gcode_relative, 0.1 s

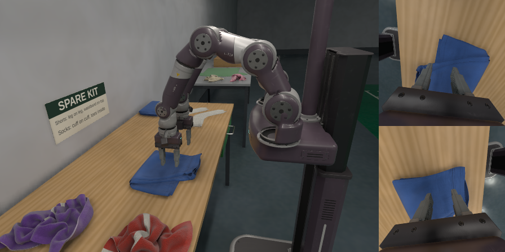R 451 -43 910, 1 0 -100, -100 0 -1, 46. L 449 151 913, 1 0 -100, 100 0 1, 46. Base. Camera 153 928 1401, 24 -89 -38, -97 -24 -5

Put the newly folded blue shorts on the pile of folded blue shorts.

T1 G91 G1 X-0.8 Y-0.4 Z0.4
T2 G91 G1 X-1.0 Y-0.5 Z0.6
M100 (base) 3.8 1.3 0.0
